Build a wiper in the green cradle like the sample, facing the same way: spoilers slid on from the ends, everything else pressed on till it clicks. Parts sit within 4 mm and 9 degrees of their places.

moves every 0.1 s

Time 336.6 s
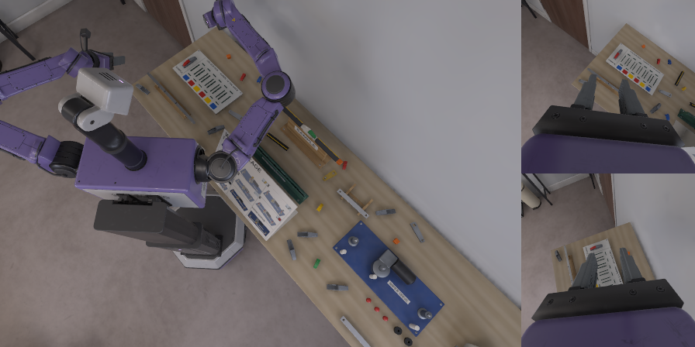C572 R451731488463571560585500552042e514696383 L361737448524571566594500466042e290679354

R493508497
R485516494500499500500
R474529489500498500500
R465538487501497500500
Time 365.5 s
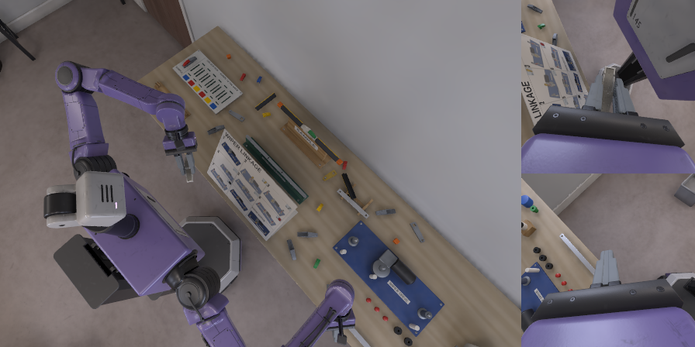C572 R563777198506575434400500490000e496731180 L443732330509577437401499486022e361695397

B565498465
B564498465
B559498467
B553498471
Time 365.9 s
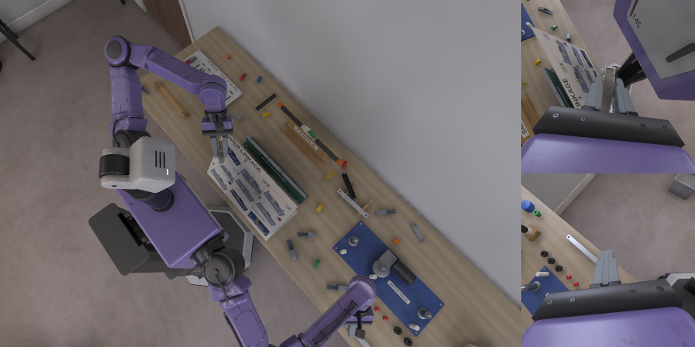C572 R575777200499575434400500501000e506731189 L470732345502577436400499496022e394695418

B544499476
B533499484
R498499500 B520499490
hold
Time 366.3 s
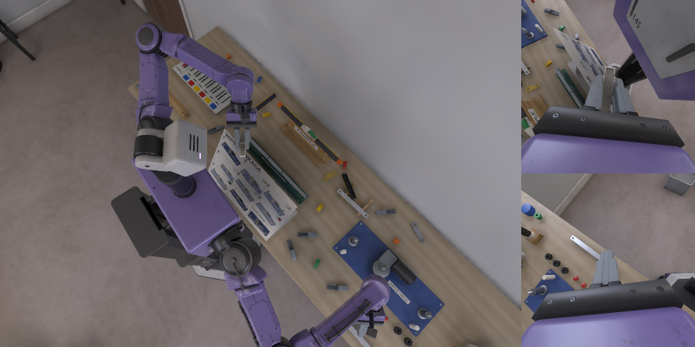C572 R582777201495575434400499507000e512731194 L485732351498577436400499502022e414695429

hold
hold
hold
R502500501
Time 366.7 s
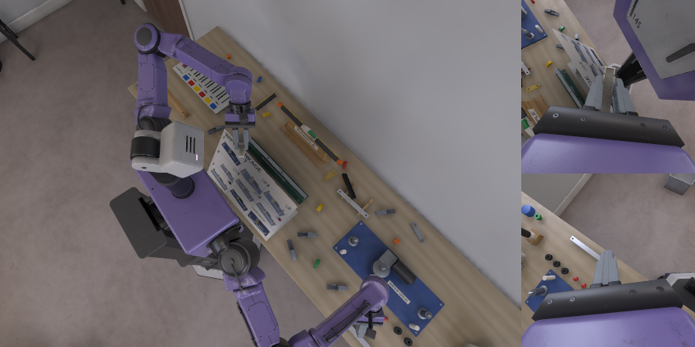C572 R581777200496575434400500506000e512731194 L483732350499578437400499502022e413695429

hold
hold
hold
hold
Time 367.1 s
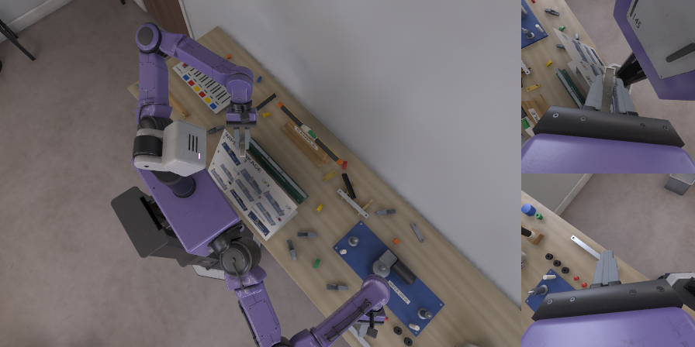C572 R582777201496575434400500506000e512731194 L484732350498577437400499501022e413695429

hold
hold
B500500500
hold
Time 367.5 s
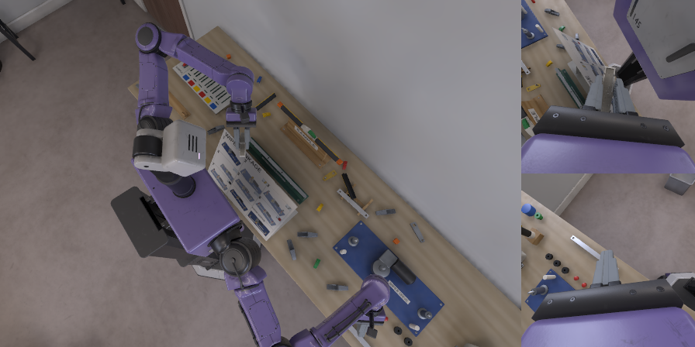C572 R582777201496575434400500506000e512731194 L484732350498577437400499501022e413695429

hold
R502502505501496500540 L507505504
R505504511501492500500 L517511509
R508507520502485500500 L530521514500498500500
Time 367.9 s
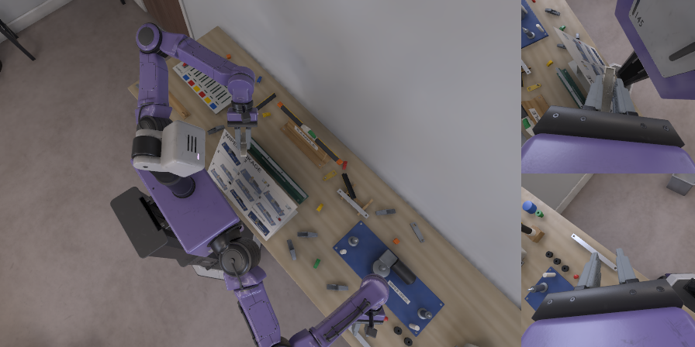C572 R582778202498575434400500503041e512731194 L486733351498577437400499502022e415695429

R511509528503481500500 L540530518500495500500
R511510532504478500500 L543539519500490500500
R511510535504476501500 L541546519500485499500
R510509535504476501500 L536552517500482499500
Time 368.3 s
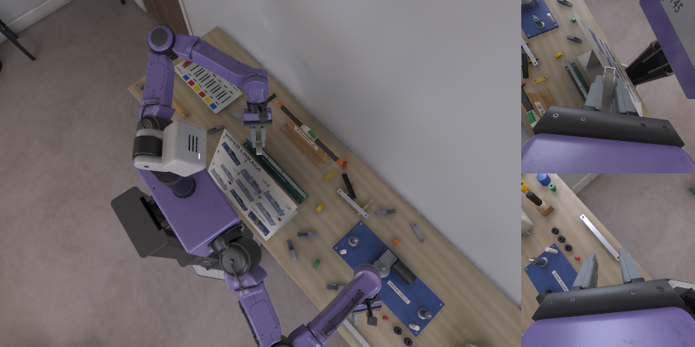C572 R586781212513578438402500479040e512734194 L499745357503577436400498493022e422698429

R510509536504476501500 L531555516500480499500
R509509536504476501500 L526558515500480499500
R509509536504476501500 L522560514500480499500
R509509536503476501500 L517561512500480499500
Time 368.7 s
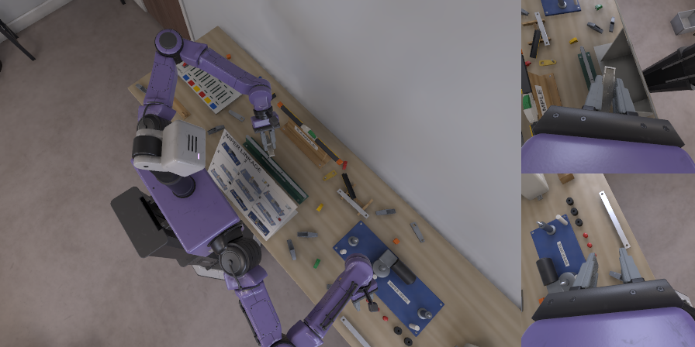C572 R589784224528580447412499453040e513736195 L509764363518577439404499471022e425705431

R508509536503476502500 L513562510500479499500
R507509537503476502500 L510563508500479499500
R507508536503476502500 L507563505500480499500e510514500
R507508537503476502500 L504560502500481500500
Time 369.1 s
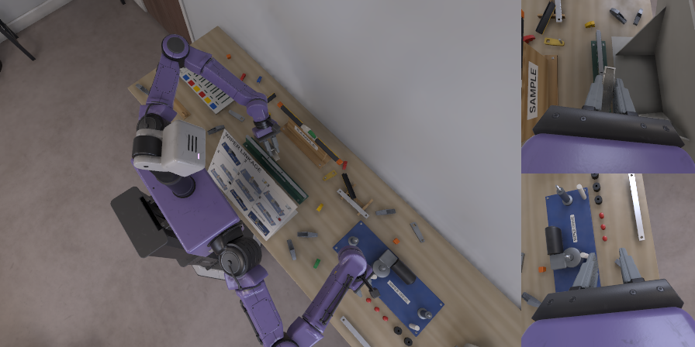C572 R591787236539582459428499430040e515736196 L513785366532577444414499450022e426711432

R507508537503476503500 L502556499500483500500
R506509537503476503500 L501546496500486499500
R506509537503476503500 L499535494500490499500
R505509537503476503500 L499521495
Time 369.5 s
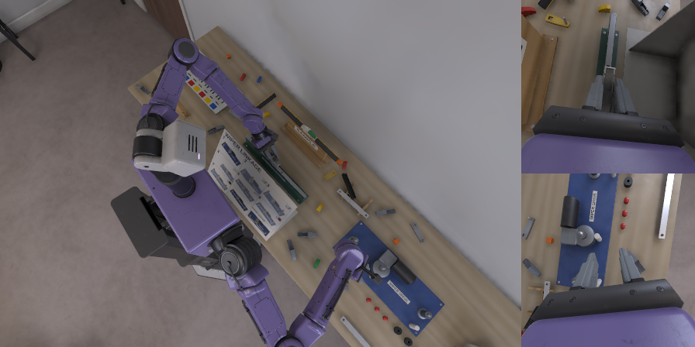C572 R594790249546585473450499413040e517736197 L514802365541576451423500436022e433713431

R504508537502476503500
R504508537502476503500
R504508537501476504500
R504508537501476504500
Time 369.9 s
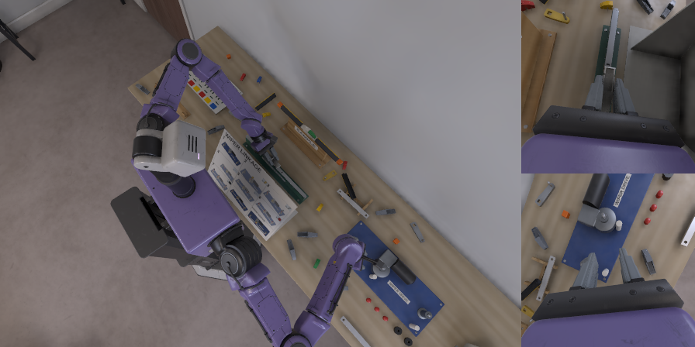C572 R595793261548587488476500403040e522734199 L514805364543576452425500434022e435713430

R504508537501476504500
R503508537501476504500
R503508537501476503500
R503508536500476503500
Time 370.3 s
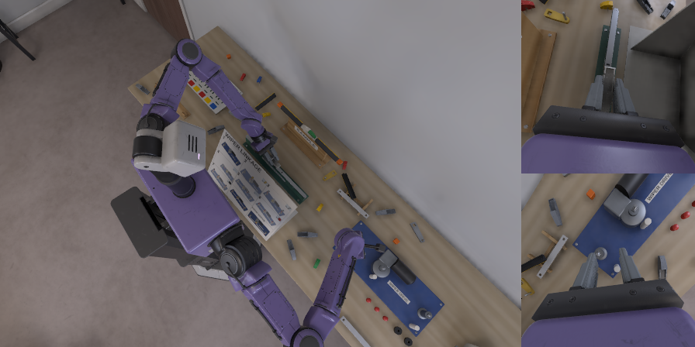C572 R596796274545589501504500400040e529727203 L514805364542576452425500434022e435713430

R502508536500476503500
R502508536500476504500
R502508537500476504500
R502509536499476504500
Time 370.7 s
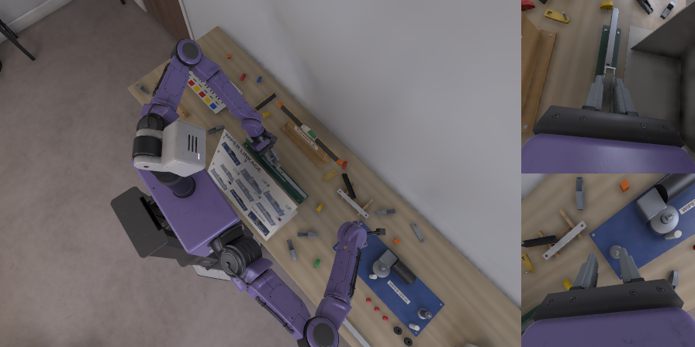C572 R596799286539591513532500405040e538717210 L514805364542576452425500434022e435713430

R502508536499476503500
R501508536499476503500
R501508536499476503500
R501509536498476503500
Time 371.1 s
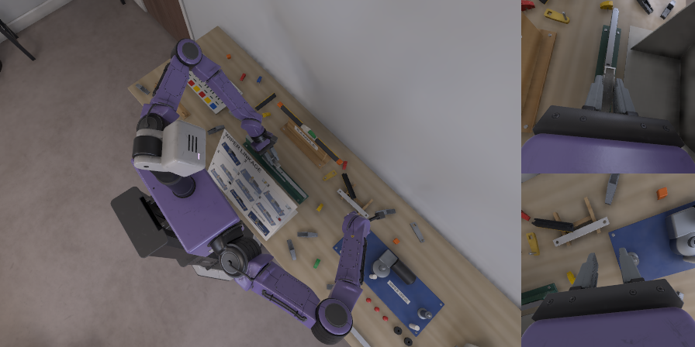C572 R597802298531593521557500418040e545710221 L514805364542576451425500434022e435713430

R501509536498476503500
R500509536498476503500
R500509535498476503500
R500509535498476502500
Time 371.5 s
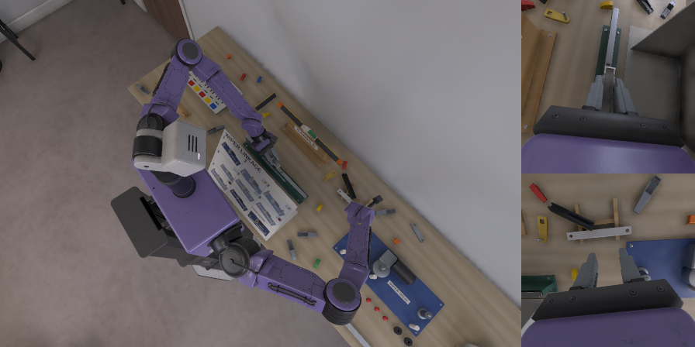C572 R597805310521594525577500436040e551708233 L514805364542576451425500434022e435713430

R500509535497476502500
R500509534497476502500
R500509534497476502500
R500510534497476501500
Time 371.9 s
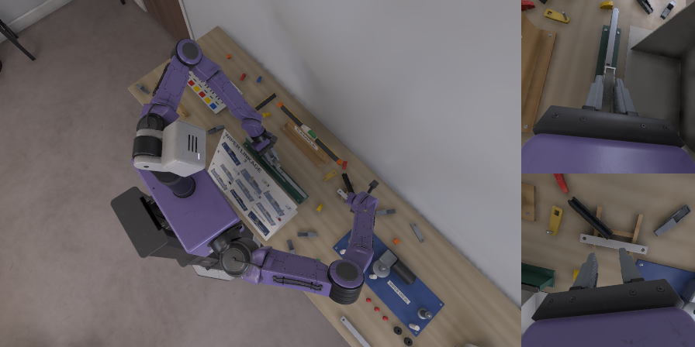C572 R597808322511596526592500460040e555710245 L514805364542576452425500434022e435713430

R500510534497476501500
R499510533497476500500
R500511533497476500500
R500511533497476500500
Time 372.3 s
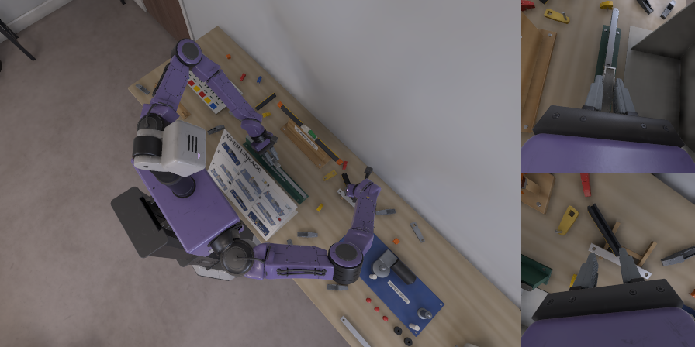C572 R597812333503597525599500487040e558715258 L514805364542576452425500434022e435713430

R500512532497477500500
R500512530497478500500
R500512529497479500500
R501511526498484499500
